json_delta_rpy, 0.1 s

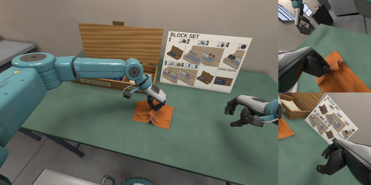R 418 -276 129, 0 0 -100, 100 0 0, 34, tips 15 22 124, 21 71 125, 4 72 125. L 451 4 58, 0 1 -100, 2 100 1, 0, tips 15 -38 125, 21 -50 125, 3 -48 124. Base. Head 12 48. Camera 149 16 491, 66 14 -74, 21 -98 0

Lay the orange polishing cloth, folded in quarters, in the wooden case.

{"right": {"grip": 0.36}, "left": {"position": {"x": 0.7, "y": 0.9, "z": 9.5}, "rotation": {"roll": 0.0, "pitch": 0.0, "yaw": 0.7}}}
